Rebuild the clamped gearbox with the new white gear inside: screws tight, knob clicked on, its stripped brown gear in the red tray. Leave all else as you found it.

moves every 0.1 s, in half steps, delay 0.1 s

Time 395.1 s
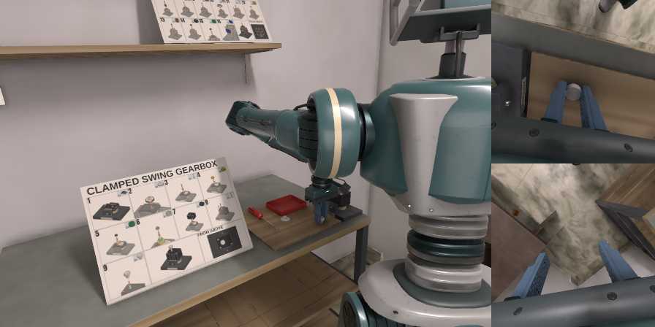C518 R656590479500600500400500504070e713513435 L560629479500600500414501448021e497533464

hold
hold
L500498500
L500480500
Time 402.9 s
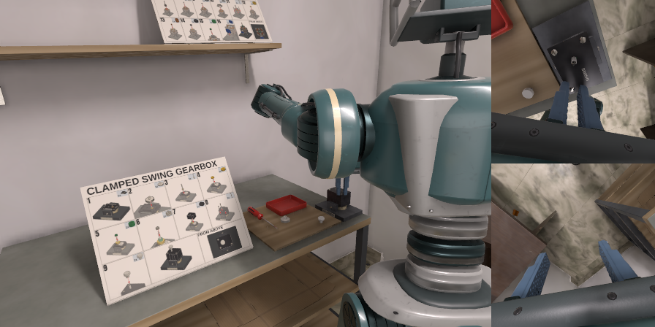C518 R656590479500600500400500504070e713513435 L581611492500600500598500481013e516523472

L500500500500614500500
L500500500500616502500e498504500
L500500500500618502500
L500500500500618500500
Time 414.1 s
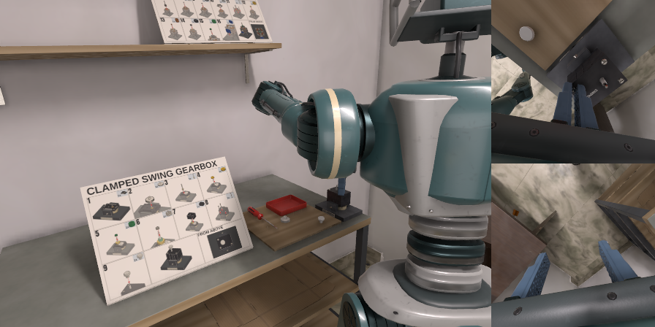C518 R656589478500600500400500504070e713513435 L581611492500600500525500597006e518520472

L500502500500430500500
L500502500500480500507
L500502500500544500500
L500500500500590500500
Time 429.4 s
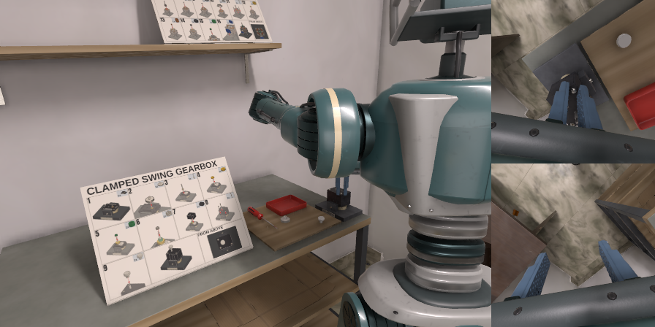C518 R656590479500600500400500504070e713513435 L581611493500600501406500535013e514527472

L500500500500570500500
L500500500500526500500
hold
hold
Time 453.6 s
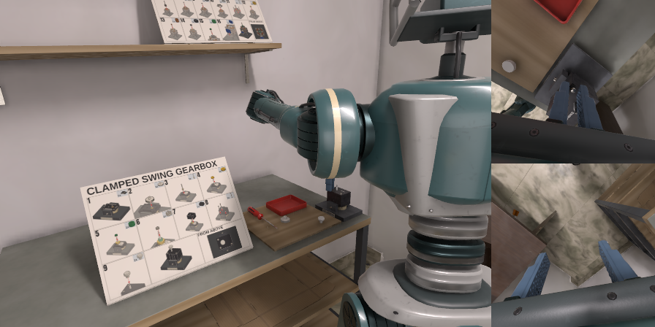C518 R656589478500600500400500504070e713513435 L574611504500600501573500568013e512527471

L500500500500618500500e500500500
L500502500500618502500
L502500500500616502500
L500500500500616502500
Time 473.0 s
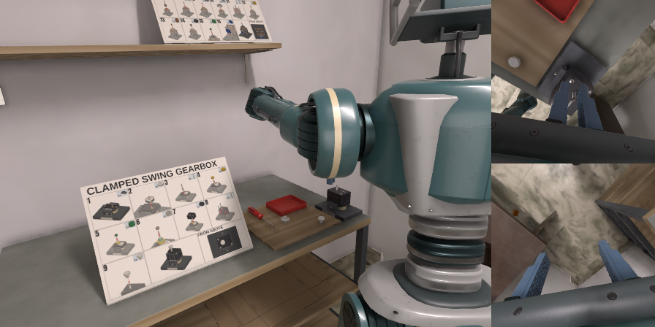C518 R656590478500600500400500504070e713513435 L575605504501600501566499575014e512524471

L506500504500616502500
L508500503500616502500
L506500504500616502500
L506500504500616502500
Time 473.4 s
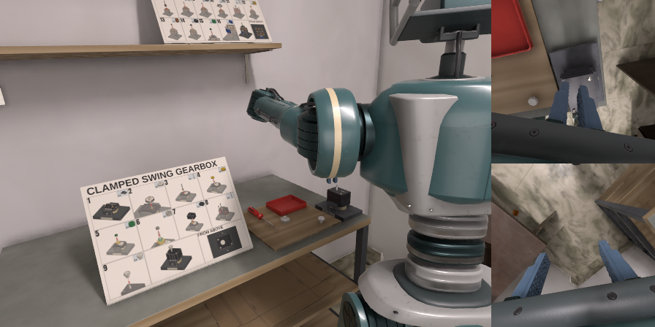C518 R656590479500600500400500504070e713513435 L576605505500600501600500500014e513526471

L506500504500616500500
L508500503500614500500e506502502
L506500504500618502500
L506500504500618502500
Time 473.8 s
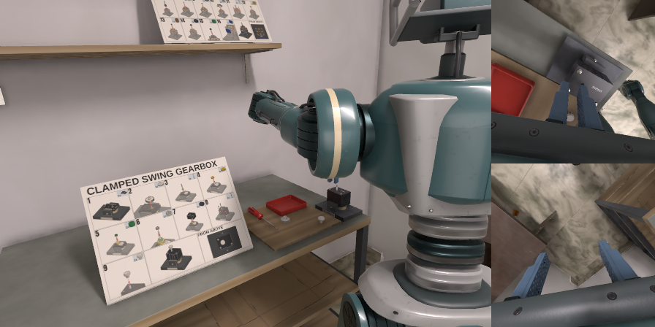C518 R656590479500600500400500504070e713513435 L577605506500600500567500426014e514527472

L506500506500616502500
L506502506500616500500
L508500503500616500500
L506500504500616502500
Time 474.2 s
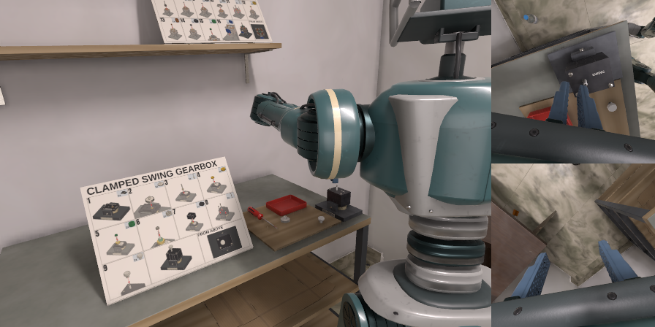C518 R656589479500600500400500504070e713513435 L579605507500600500488500401014e515529472

L506500504500616502500e506502502
L506500504500616502500
L506500504500616502500
L506502504500616500500
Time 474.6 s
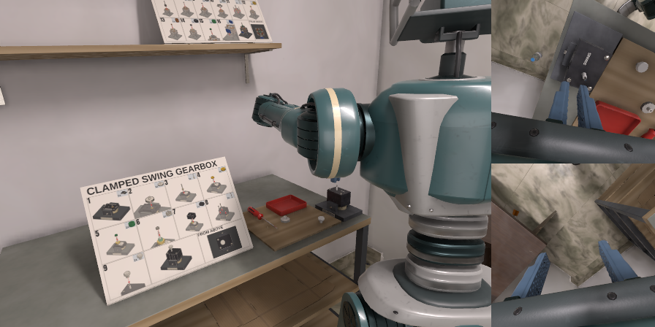C518 R656589479500600500400500504070e713513435 L580605508500600500418500443014e516530472

L506502504500616500500
L504504504500614502500e506502502
L504514502500616502500
L504522502500610502500
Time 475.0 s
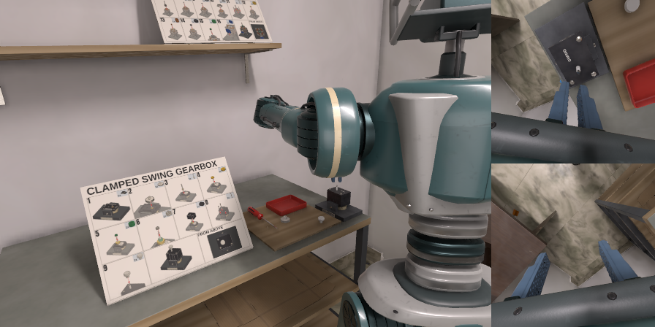C518 R656589479500600500400500504070e713512435 L581606509500600500406500534014e518532473

L502524500500590502500
L500516502500564500500
L500510500500536500500
hold
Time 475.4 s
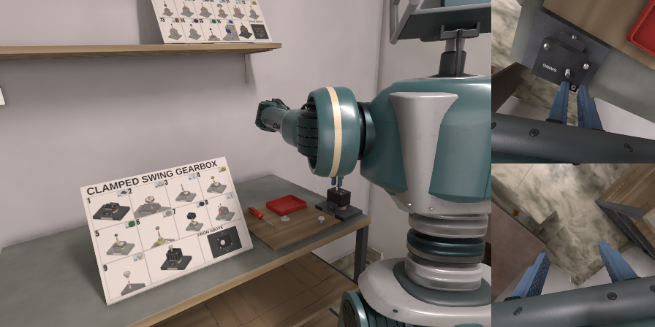C518 R656590479500600500400500504070e713512435 L582610509500600500433500574014e518534473

hold
hold
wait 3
L500502500500512500500
L498504500500522500500
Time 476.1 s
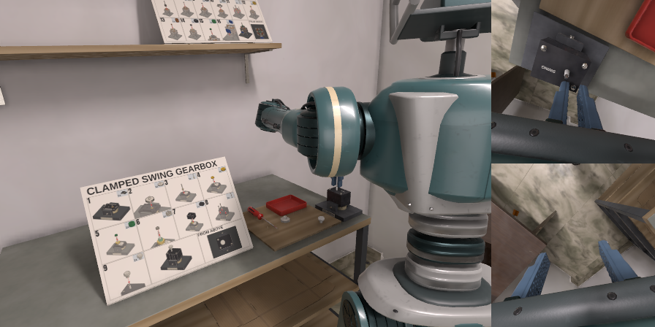C518 R656590479500600500400500504070e713512435 L582610509500600500434500575014e518534473

L498508500500518500500
L500508500
L500506500
hold
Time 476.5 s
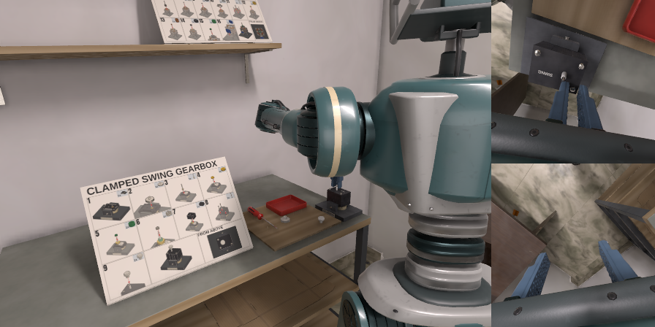C518 R656590479500600500400500504070e713512435 L582611509500600500442500582014e518535473

hold
L500502500500492500494
L500502500500452500500
L500502500500410500500
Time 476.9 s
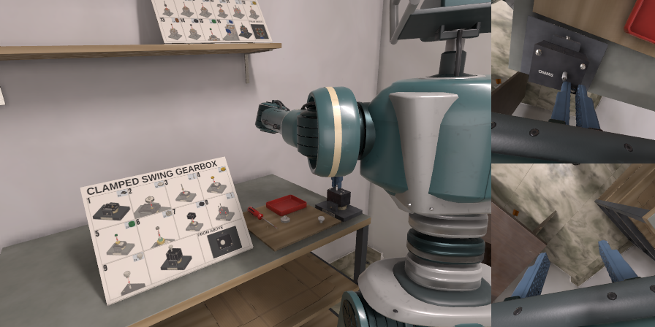C518 R656589478500600500400500504070e713512435 L582611509500600500437500578007e518535473

L500502500500390498497e502492502
L500502500500384498500
L500502500500382498500
L500502500500382498507
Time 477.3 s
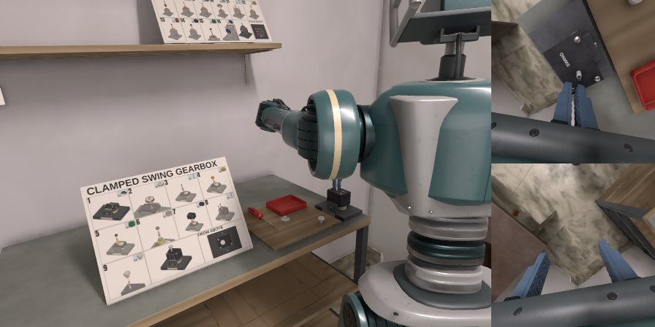C518 R656589478500600500400500504070e713513434 L582611509500600500400500499006e519534473

L500502500500384498500
L500502500500384498500
L500502500500384498500
L500502500500384498500
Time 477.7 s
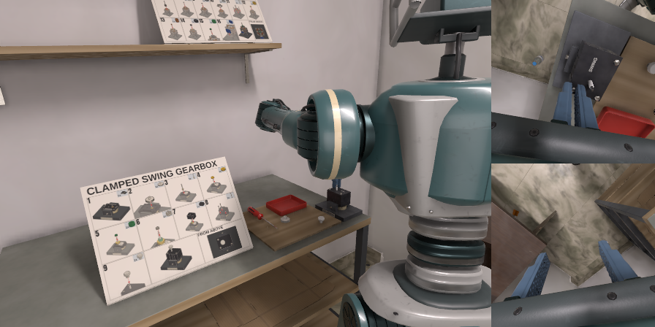C518 R656589478500600500400500504070e713513434 L581611509500600501435501424006e518534473

L500502500500384498500e504494504
L500502500500384498500
L500502500500384500500
L500502500500384500500
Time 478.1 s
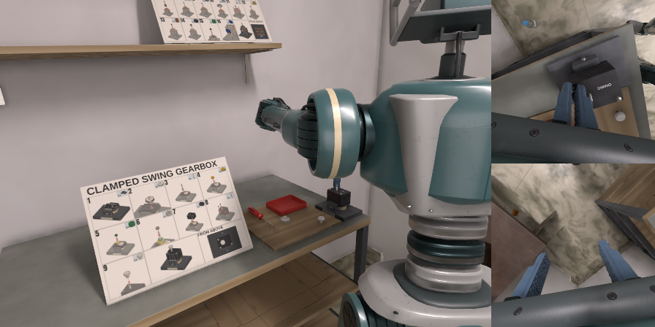C518 R656589478500600500400500504070e713513435 L581611509500600501502501400006e519533473

L500502500500382498500
L500502500500382498500
L500502500500384498500e502494500
L500502500500384498500
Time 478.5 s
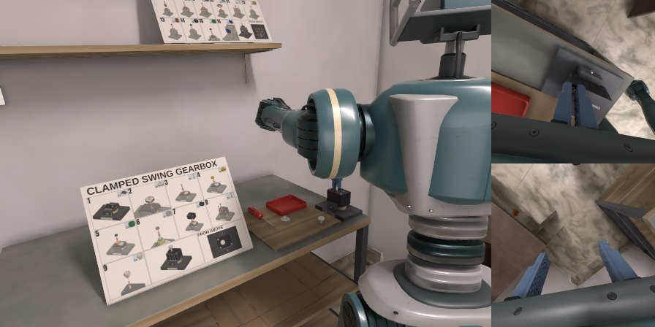C518 R656590478500600500400500504070e713513435 L581611509500600500577500436006e519533473

L500502500500384500500
L500502500500384500500
L500502500500384498500
L500502502500384498500e502492500
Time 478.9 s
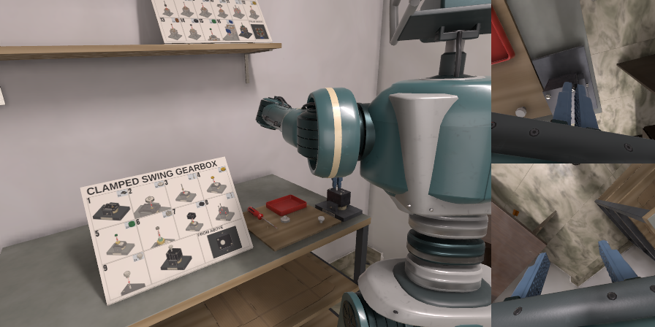C518 R656590478500600500400500504070e713513435 L582611509500600501597500526006e519532473

L500502500500384498500
L500502500500384500500
L500502500500382498500
L500502500500382498500
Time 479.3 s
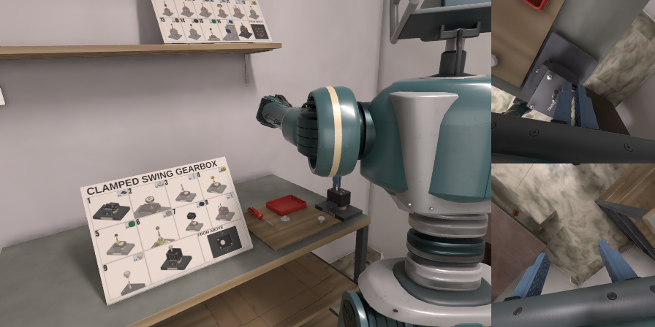C518 R656590478500600500400500504070e713512435 L582611509500600501545499589006e520531473

L500502500500384498500e502494500
L500502500498392498500
L500502500498430500500
L500502500500482500510
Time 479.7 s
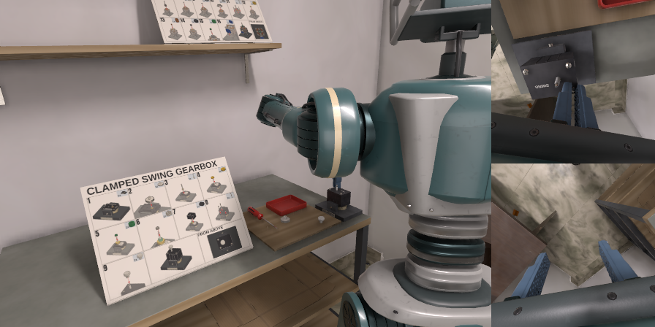C518 R656590478500600500400500504070e713513435 L582611509500600500478500598006e520530473

L500502500500542500507
L500500500500590500500
L498502500500612502500
L498502500500618502500
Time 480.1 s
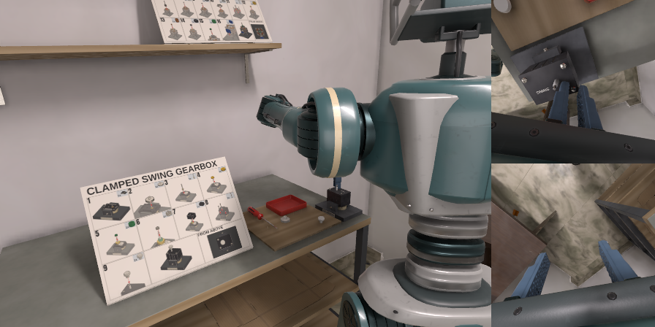C518 R656590478500600500400500504070e713513435 L582611509500600500515500599013e520531473

L498502500500618502500e500502500
L498502500500618502500
L498502502500618502500
L498502502500618500500
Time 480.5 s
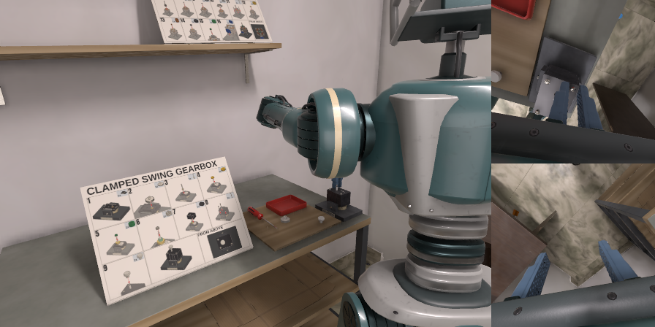C518 R656590478500600500400500504070e713513435 L582611509500600500589500545013e520532473

L498502502500618500500
L500500500502618502500
L502500500502618502500
L502502500500616500500e502498498
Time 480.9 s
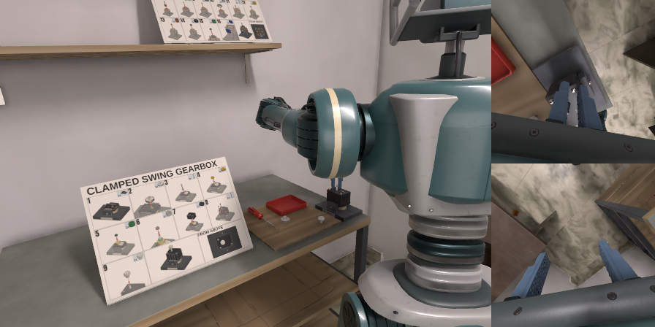C518 R656590479500600500400500504070e713513435 L582611509500600501593500462013e519533473

L500502500500618502500
L498502498500618502500
L498502498500616502500
L498502500500616502500
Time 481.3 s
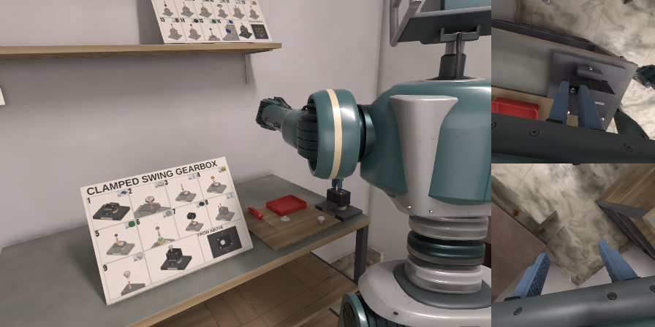C518 R656589478500600500400500504070e713513435 L582611509500600501532501405014e519533473

L498502500500616502500
L498502502500616502500
L498502500500616502500
L498502500500616502500
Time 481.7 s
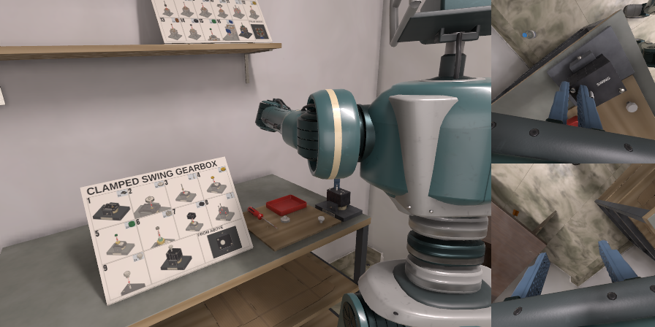C518 R656590478500600500400500504070e713513435 L582611509500600501460501409013e519534473

L500502500500616502500
L500502502500618502500e504496502
L500502502500618502500
L500502502500616502500
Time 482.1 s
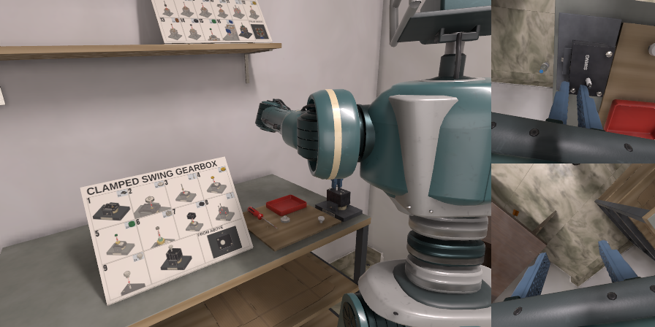C518 R656590478500600500400500504070e713513435 L582611509500600501402500480013e519534473

L500502500500616502500
L500502500500616502500
L500502498498618502500
L498502498498608502500
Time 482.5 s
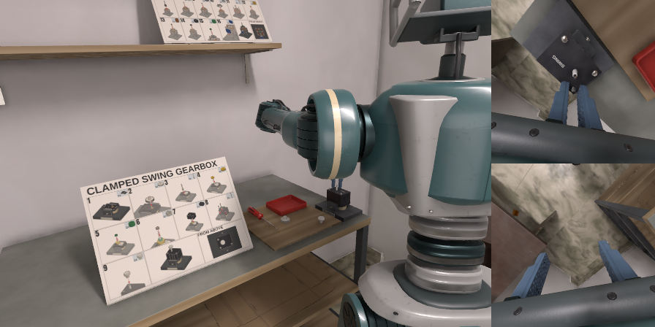C518 R656590479500600500400500504070e713513435 L582611509500600501414500551014e519535473

L498502498500570500500
hold
hold
hold
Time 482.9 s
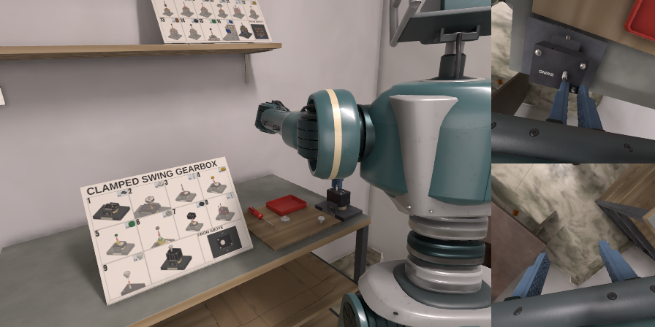C518 R656590478500600500400500504070e713513435 L582611509501600501442500582013e518536473

L498502500500452500494
L498502500500406500500e504490502
L500502502500384500500
L502502502500382500497
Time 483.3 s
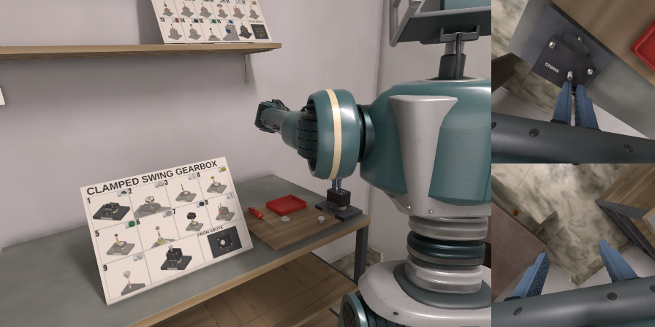C518 R656589478500600500400500504070e713513435 L581611508500600500409500541007e519534473

L500502502500382498500
L500502502502382498500
L500502502502382498500
L500502502500382498500
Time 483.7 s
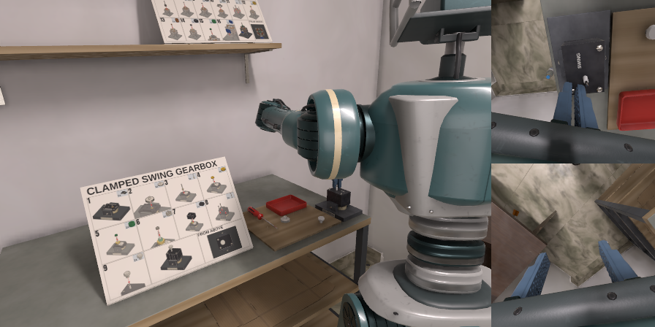C518 R656589478500600500400500504070e713513434 L582611508500600501409500459006e519534473

L498502502500382498500
L498502502500380498500
L498502502500380500500e504492502
L498502502500382500500
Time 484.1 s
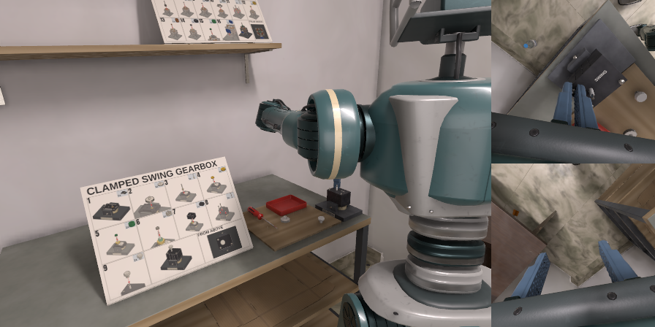C518 R656590478500600500400500504070e713513434 L582611509500600500461500408006e519535473

L498502500500382500500
L498502500500382498500
L498502500500382498500
L498502500500384500500
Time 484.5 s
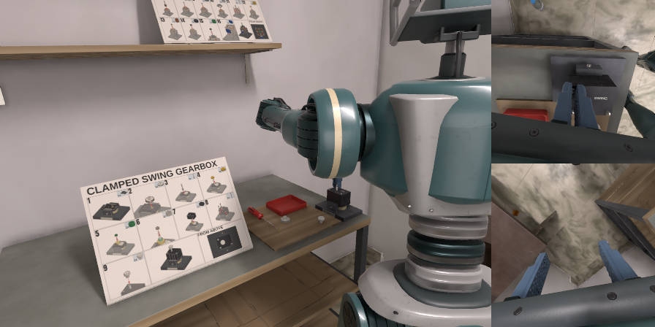C518 R656590479500600500400500504070e713513435 L582611509501600500543500410006e519533473

L498502498500382500500
L498502498500384500500e504488500
L498502498500382500500
L500502498498382498500
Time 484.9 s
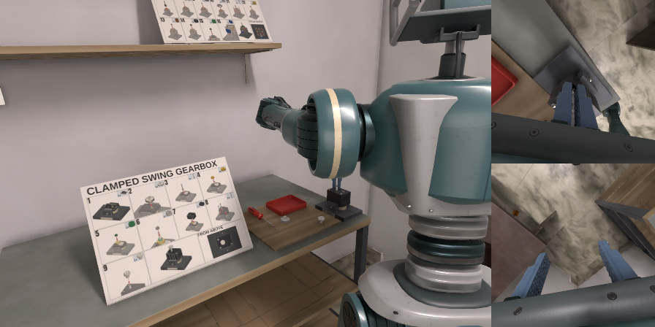C518 R656590479500600500400500504070e713513435 L582611509500600501598500483006e519532473

L500502498498382498500
L500502498500382498500
L500502498500384500500
L502502498500382498500
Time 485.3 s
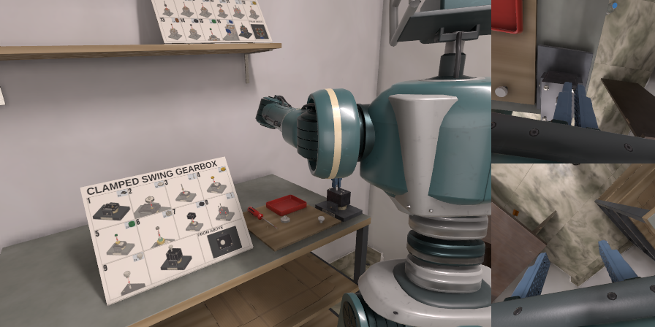C518 R656589478500600500400500504070e713513435 L581611509500600501578499563006e519531473

L502502498498382498500
L502502498498382498500e506494502
L502502500500384498500
L502502500500390498500
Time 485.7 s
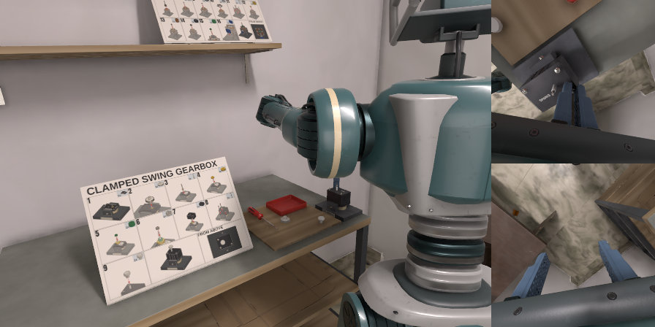C518 R656589478500600500400500504070e713512435 L581611509500600501504499600006e520530473

L502502500500432498500
L502502500500480500507
L502502500500542500500
L502502502500590500500
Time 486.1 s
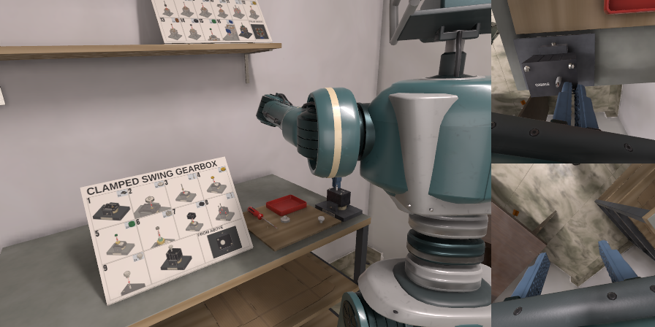C518 R656590479500600500400500504070e713513435 L581611509500600501486499599013e520530473

L500502500500614500500
L498502500500616502500
L498502500500618502500
L500502502500616502500
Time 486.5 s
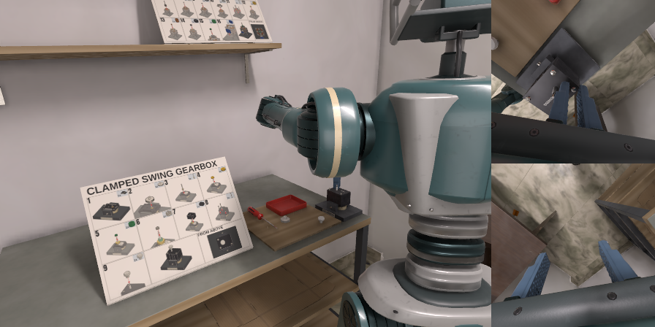C518 R656589478500600500400500504070e713513435 L582611508500600500564500577013e519532473

L498502502500616502500e502498500
L498502502500616502500
L500500502500616500500
L500500500500616500500
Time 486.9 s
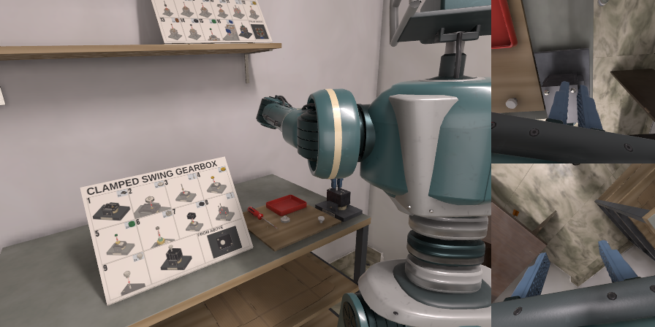C518 R656590479500600500400500504070e713513435 L582611509500600500600500503013e520532473

L500500498502616500500
L502502500502616502500
L502502500500618502500
L500502500500616502500
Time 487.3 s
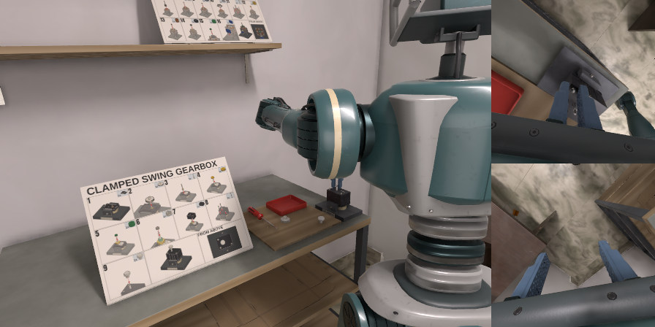C518 R656589478500600500400500504070e713513435 L582611509500600501569500427013e519533473

L498502500500618502500
L496502500500618502500e498498500
L498502500500618502500
L498502500500616502500
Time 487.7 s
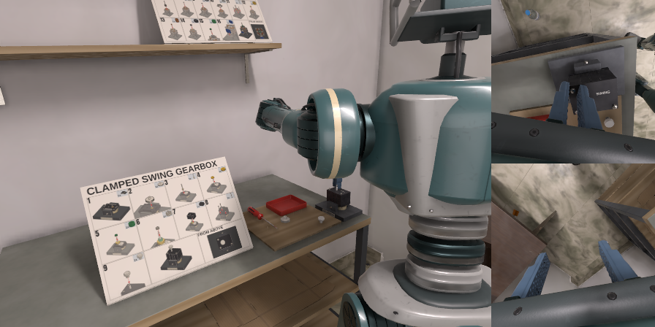C518 R656589478500600500400500504070e713513435 L582611509500600501490501400013e519534473

L498502500500616502500
L498502500500614502500
L498502500500616502500
L500502500500616502500
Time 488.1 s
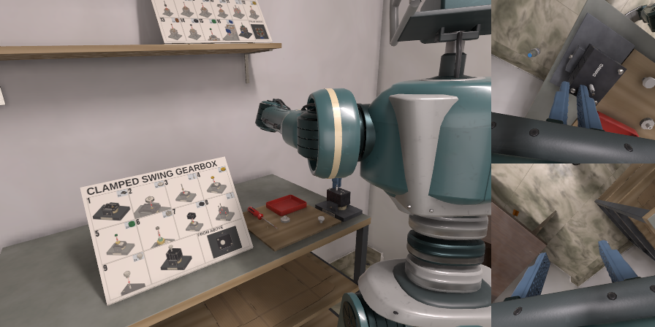C518 R656590478500600500400500504070e713513435 L582611509500600501426501433013e519534473

L500502502500616502500
L500502502500618502500
L500502500500618502500e500496500
L500502500498616502500
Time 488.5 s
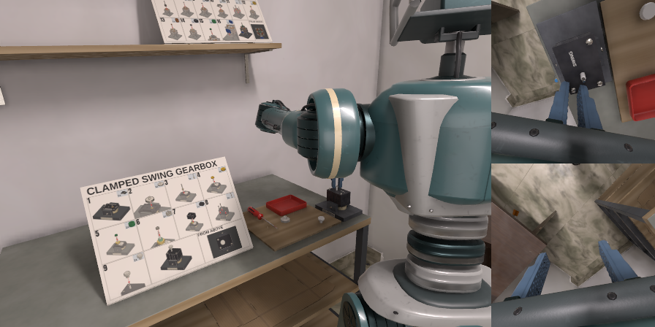C518 R656590478500600500400500504070e713513435 L582611509500600501401500511013e518535473

L500502500498616502500
L500502498500610502500
L498502498500570500500
hold
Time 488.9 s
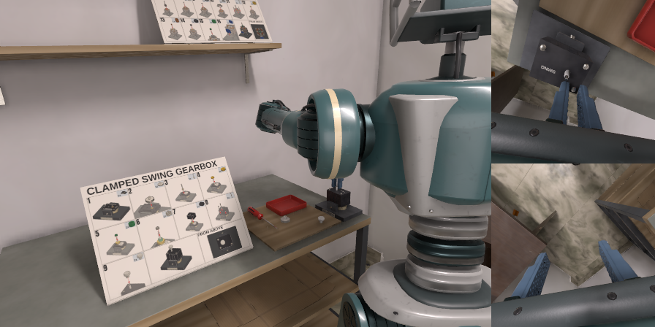C518 R656590479500600500400500504070e713513435 L582611509500600501438500579013e519535473

hold
hold
L498502500500452500494
L498502500500406500500
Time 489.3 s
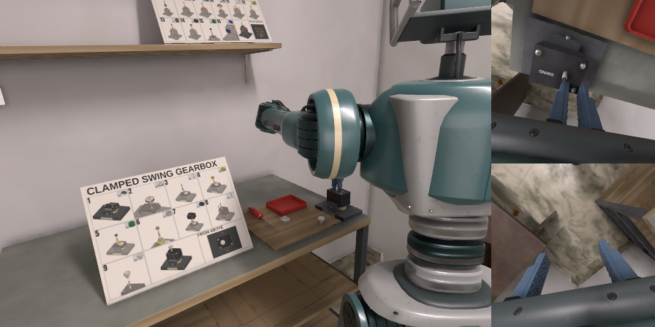C518 R656590478500600500400500504070e713513435 L582611509501600500440500580013e518535473

L500502502500382500500e502494500
L500502502500380500500
L500502502500380498500
L500502502502384498497
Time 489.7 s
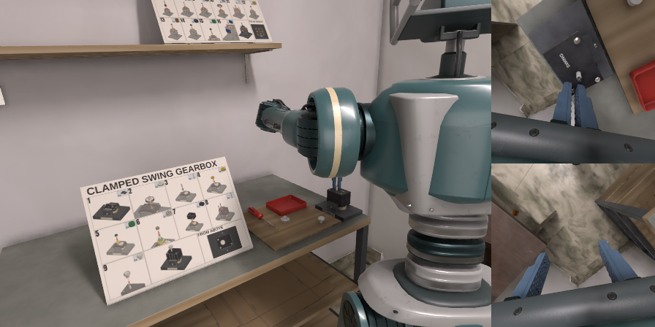C518 R656590478500600500400500504070e713513435 L582611509500600500400500499007e519535473

L500502502502384498500
L500502502500380500500e504492502
L500502502500380498500
L500502502500382498500
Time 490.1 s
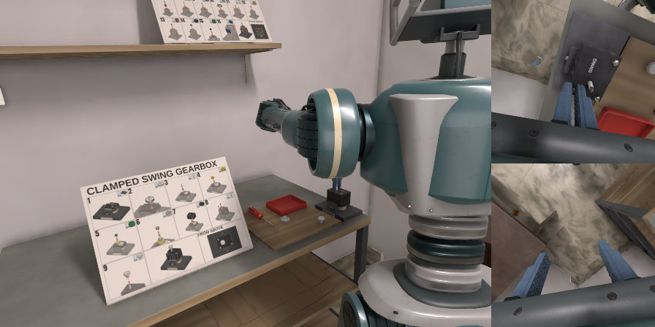C518 R656590478500600500400500504070e713513435 L582611509500600500426500432006e519534473

L498502502500382498500
L498502500500382500500
L498502500500382500500
L498502500500382500500
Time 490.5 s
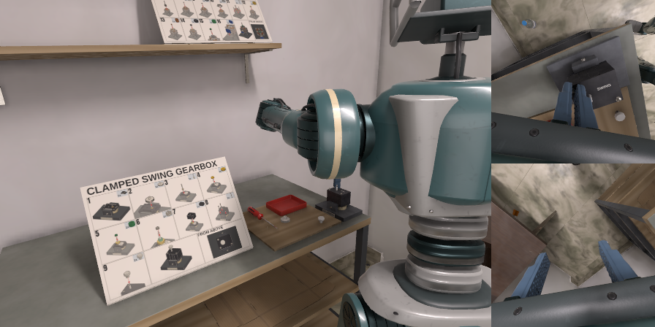C518 R656590479500600500400500504070e713513435 L582611509500600500513500401006e519534473

L498502500500382498500
L498502500500382500500e500494500
L498502500500382500500
L500502500500384500500
